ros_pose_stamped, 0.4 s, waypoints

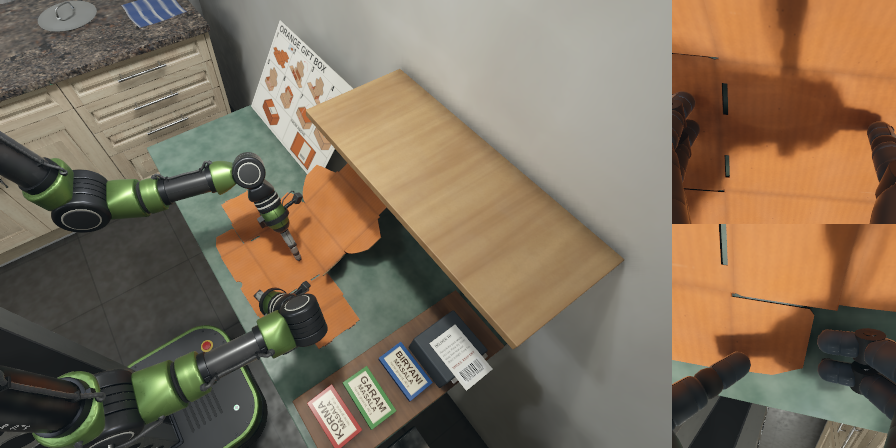R 405 -159 16, -4 13 -99, 24 -96 -14, 46, tips 0 -32 129, 12 31 131, -12 31 131. L 525 36 29, 9 2 -100, 4 -100 -2, 126, tips 0 75 145, 12 -74 147, -12 -74 146. Base. Camera 349 -474 925, 30 44 -85, 83 -55 1
right_pose: {position: {x: 0.4047, y: -0.1592, z: 0.0162}, orientation: {x: -0.990, y: -0.124, z: 0.010, w: 0.067}}
right_gripper: {position: 0.0456}
right_thumb: {thumb_x: 0.0000, thumb_y: -0.0320, thumb_z: 0.1291}
right_index: {index_x: 0.0115, index_y: 0.0307, index_z: 0.1308}
right_middle: {middle_x: -0.0115, middle_y: 0.0309, middle_z: 0.1310}
left_pose: {position: {x: 0.5247, y: 0.0363, z: 0.0285}, orientation: {x: -0.999, y: -0.020, z: -0.044, w: 0.009}}
left_gripper: {position: 0.1261}
left_thumb: {thumb_x: 0.0000, thumb_y: 0.0753, thumb_z: 0.1452}
left_index: {index_x: 0.0115, index_y: -0.0741, index_z: 0.1465}
left_middle: {middle_x: -0.0115, middle_y: -0.0738, middle_z: 0.1463}
base: {forward: 0.0000, left: 0.0000, turn_left: 0.000}

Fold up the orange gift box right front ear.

right_pose: {position: {x: 0.4048, y: -0.1599, z: 0.0112}, orientation: {x: -0.990, y: -0.124, z: 0.010, w: 0.067}}
right_gripper: {position: 0.0450}
right_thumb: {thumb_x: 0.0000, thumb_y: -0.0322, thumb_z: 0.1291}
right_index: {index_x: 0.0115, index_y: 0.0306, index_z: 0.1303}
right_middle: {middle_x: -0.0115, middle_y: 0.0311, middle_z: 0.1311}
left_pose: {position: {x: 0.5236, y: 0.0364, z: 0.0214}, orientation: {x: -0.999, y: -0.020, z: -0.044, w: 0.009}}
left_gripper: {position: 0.1254}
left_thumb: {thumb_x: 0.0000, thumb_y: 0.0744, thumb_z: 0.1458}
left_middle: {middle_x: -0.0115, middle_y: -0.0738, middle_z: 0.1462}
base: {forward: 0.0000, left: -0.0001, turn_left: 0.000}
